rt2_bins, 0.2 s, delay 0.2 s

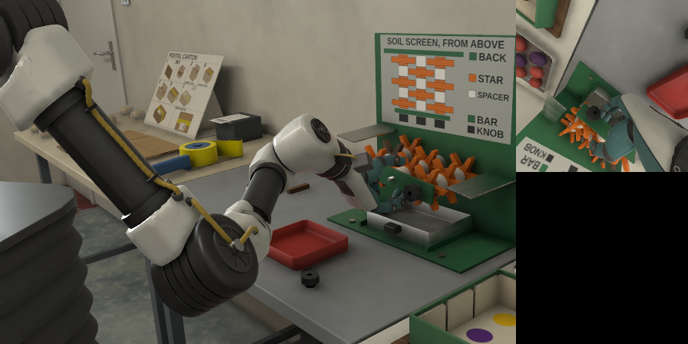R 509 -527 139, 82 -58 0, 0 0 -100, 46, tips 15 16 124, 23 78 125, 6 76 125, -10 40 66, -22 39 59. Base. Camera -494 -660 480, 89 35 -30, 34 -94 -8

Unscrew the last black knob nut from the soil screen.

0 126 126 119 134 124 128 134 128 128 128 129 127 128 128 128 128 128 128 128 128 128 128 128 128 128
